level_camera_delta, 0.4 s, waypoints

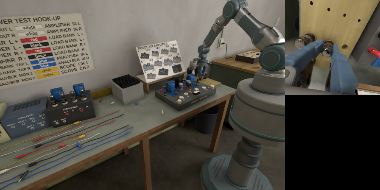R 516 541 1286, 0 100 1, -87 0 -49, 26. Base. Camera 589, -3 49 87, 100 7 0

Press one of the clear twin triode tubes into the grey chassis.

R490432478500500500474 B500500500
